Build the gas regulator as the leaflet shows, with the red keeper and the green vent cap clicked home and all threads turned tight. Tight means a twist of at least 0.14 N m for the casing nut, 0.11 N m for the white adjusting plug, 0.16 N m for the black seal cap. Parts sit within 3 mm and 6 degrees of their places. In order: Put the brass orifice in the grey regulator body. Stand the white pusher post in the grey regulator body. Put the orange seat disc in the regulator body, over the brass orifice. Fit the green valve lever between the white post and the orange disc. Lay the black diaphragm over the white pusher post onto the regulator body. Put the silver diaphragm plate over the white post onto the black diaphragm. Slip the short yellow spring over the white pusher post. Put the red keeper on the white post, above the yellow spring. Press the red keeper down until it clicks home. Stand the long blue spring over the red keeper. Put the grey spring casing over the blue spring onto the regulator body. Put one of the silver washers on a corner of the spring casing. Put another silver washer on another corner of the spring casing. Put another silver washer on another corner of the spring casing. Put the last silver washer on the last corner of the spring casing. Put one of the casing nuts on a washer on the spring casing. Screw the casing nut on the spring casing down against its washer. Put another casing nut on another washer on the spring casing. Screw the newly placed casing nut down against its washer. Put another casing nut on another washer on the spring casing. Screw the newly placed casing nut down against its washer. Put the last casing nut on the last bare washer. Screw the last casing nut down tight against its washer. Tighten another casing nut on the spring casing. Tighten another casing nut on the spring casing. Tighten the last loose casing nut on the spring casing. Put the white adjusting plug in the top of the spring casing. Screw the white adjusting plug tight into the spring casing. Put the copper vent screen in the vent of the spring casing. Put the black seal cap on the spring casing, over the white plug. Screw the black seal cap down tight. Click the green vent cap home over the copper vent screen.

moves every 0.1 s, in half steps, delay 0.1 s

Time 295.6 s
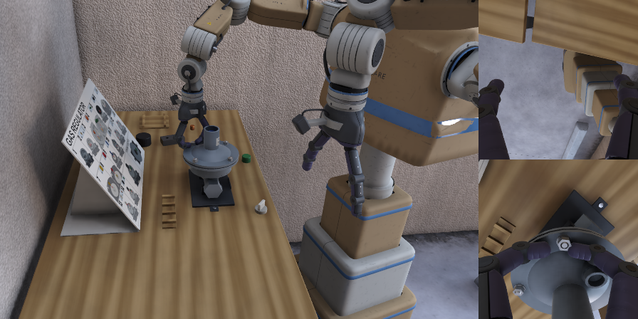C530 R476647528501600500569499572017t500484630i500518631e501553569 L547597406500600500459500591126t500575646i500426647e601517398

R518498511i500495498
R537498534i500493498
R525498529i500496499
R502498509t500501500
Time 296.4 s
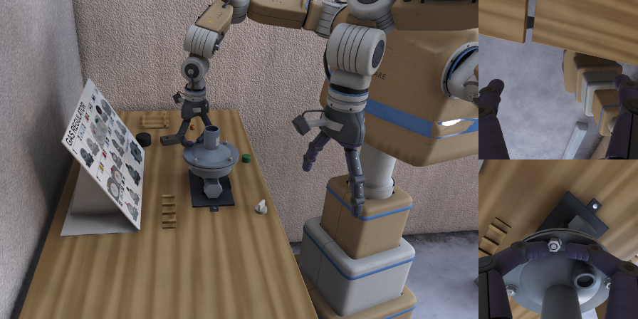C530 R477647531500600500569500572016t500482631i500515630e501552573 L547597406500600500459500591126t500575646i500426647e601517398

R499498524t500504499
R503498519
R488498495t500506497
R471498469t500507497
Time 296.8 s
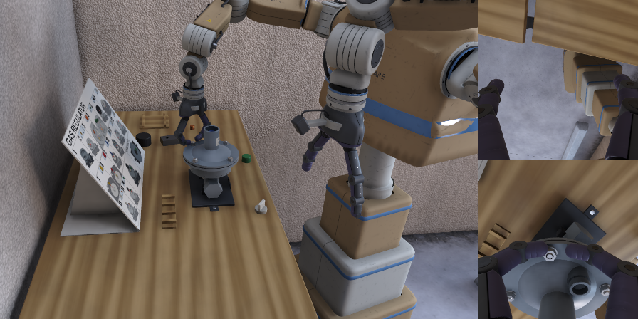C530 R475647533500600500569500572017t500481632i500515630e501552575 L547597406500600500459500591126t500575646i500426647e601517398

R480498473
R504498492t500499500
R516498497t500497501i500497500
R520498493
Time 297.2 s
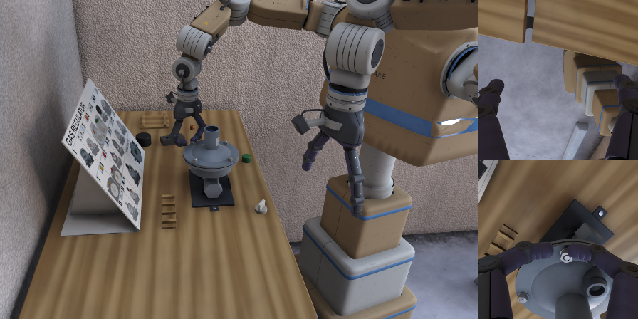C530 R472647530500600501569499572015t500486629i500518630e501553569 L547597406500600500459500591126t500575646i500426647e600517398

R520498486i500497500
R514498480
R505498478i500496500
R501498483
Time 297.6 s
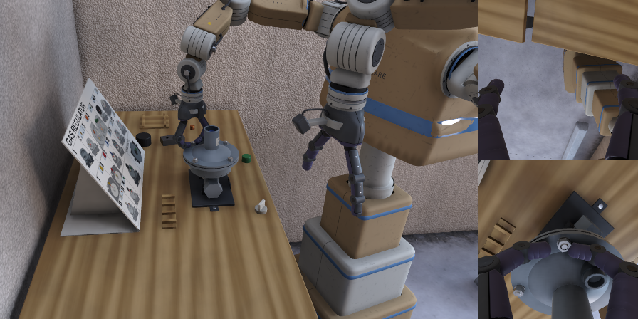C530 R475647528500600501569499572017t500484630i500518631e501553569 L547597406500600500459500591126t500575646i500426647e601517398

R518498509i500494499
R535500536i500493499
R526498531i500497499
R501498510
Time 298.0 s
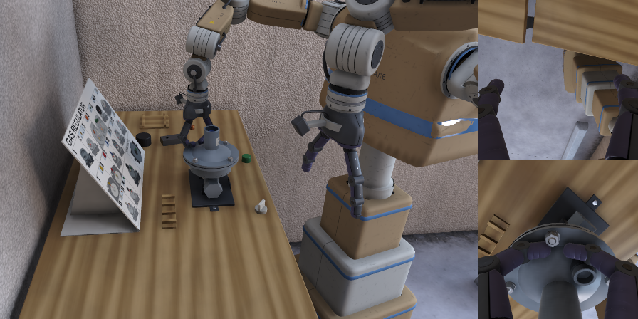C530 R479647530500600500569500572013t500483631i500512630e501553573 L547597406500600500459500591126t500575646i500426647e600517398

R487498506i500502500
R482498510t500502499i500503500
R486500517
R494500521t500503499
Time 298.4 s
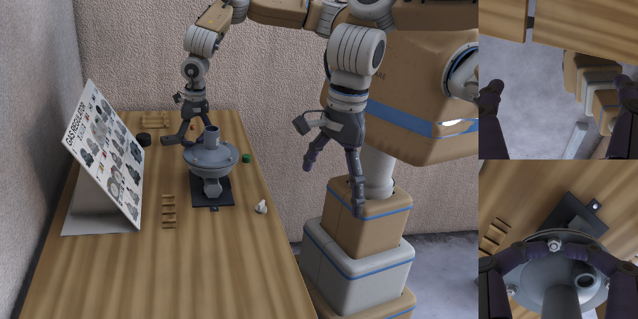C530 R477647531500600500569500572015t500482631i500514630e501553573 L547597406500600500459500591126t500575646i500426647e601517398

R502498521
R504498517t500504498
R486498493t500506497
R471498469t500507496
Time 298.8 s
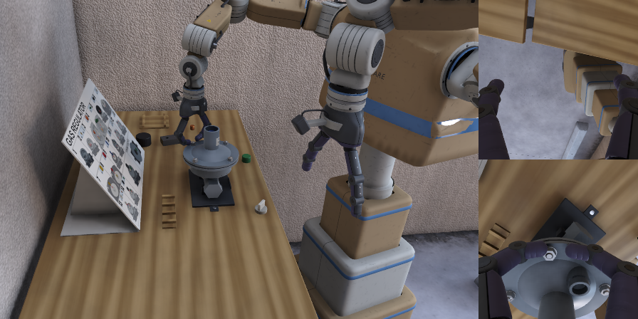C530 R475647534500600500569500572017t500481631i500515630e501553576 L547597406500600500459500591126t500575646i500426647e601517398

R481498471t500503498
R504498492t500499501
R516498497i500497500
R520498493t500498501i500497500
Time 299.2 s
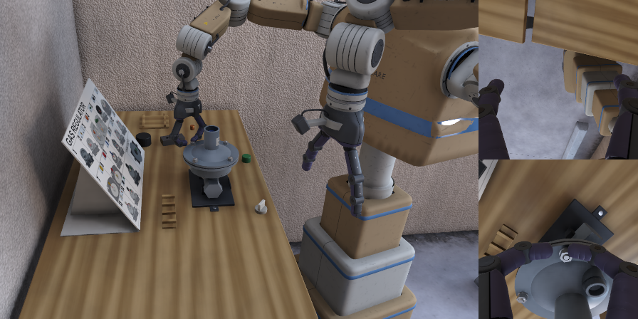C530 R473647530501600501569499572015t500486629i500517630e501554569 L547597406500600500459500591126t500575646i500426647e600517398

R517496486i500497500
R514498480
R505498478i500496500
R500498484
